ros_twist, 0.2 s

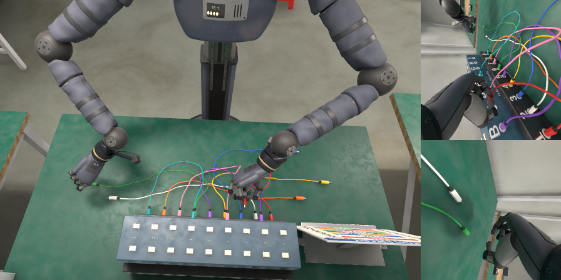R 455 -474 874, -17 -67 -72, 97 -25 0, 9, tips 18 30 106, 18 64 107, 6 43 74, -10 40 66, -21 39 60. L 556 77 951, 68 4 -73, 3 100 8, 2, tips 18 -35 106, 19 -59 107, 6 -46 63, -10 -44 55, -22 -42 50. Base. Camera 791 -37 1760, -49 1 -87, -2 100 2

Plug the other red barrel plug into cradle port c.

right_twist: {linear: {x: 0.000, y: 0.000, z: 0.000}, angular: {x: 0.00, y: 0.00, z: 0.00}}
right_gripper: {position: 0.009}
right_thumb: {thumb_x: 0.000, thumb_y: 0.000, thumb_z: 0.000}
right_index: {index_x: 0.000, index_y: 0.000, index_z: 0.000}
right_middle: {middle_x: 0.000, middle_y: 0.000, middle_z: 0.000}
right_ring: {ring_x: 0.000, ring_y: 0.000, ring_z: 0.000}
right_little: {little_x: 0.000, little_y: 0.000, little_z: 0.000}
left_twist: {linear: {x: 0.049, y: 0.007, z: -0.067}, angular: {x: 0.03, y: 0.03, z: 0.00}}
left_gripper: {position: 0.000}
left_thumb: {thumb_x: 0.000, thumb_y: 0.000, thumb_z: 0.000}
left_index: {index_x: 0.000, index_y: 0.000, index_z: 0.000}
left_middle: {middle_x: 0.000, middle_y: 0.000, middle_z: 0.000}
left_ring: {ring_x: 0.000, ring_y: 0.000, ring_z: 0.000}
left_little: {little_x: 0.000, little_y: 0.000, little_z: 0.000}
cmd_vel: {linear: {x: 0.000, y: 0.000}, angular: {z: 0.00}}
